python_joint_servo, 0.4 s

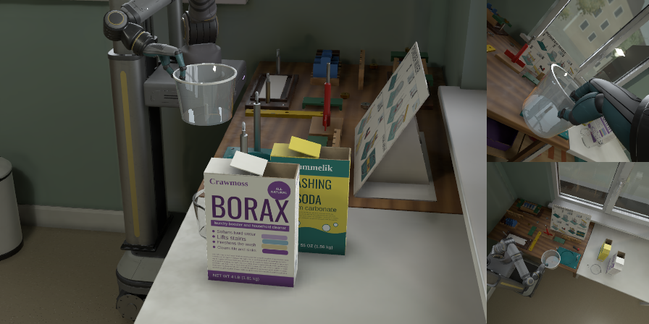R joints 64 38 -58 92 86 101 -122, 107 -438 206, 40 -8 -91, 89 -20 41, 0, tips 12 31 104, 18 41 105, 1 43 104. Torso joints 485. Base. Camera 589 -2226 821, -16 89 -42, 99 17 -1
arm.servo_j([1.121, 0.664, -1.007, 1.612, 1.507, 1.771, -2.124])
arm.gripper.move(0.000)
arm.move_thumb(0.012, 0.031, 0.104)
arm.move_index(0.018, 0.041, 0.105)
arm.move_middle(0.001, 0.043, 0.104)
torso.move(0.485)
base.move(0.000, 0.000, 0.000)

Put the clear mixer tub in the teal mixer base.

arm.servo_j([1.233, 0.827, -0.906, 1.404, 1.685, 1.610, -1.977])
arm.move_thumb(0.018, 0.064, 0.086)
arm.move_index(0.016, 0.022, 0.094)
arm.move_middle(0.004, 0.033, 0.099)
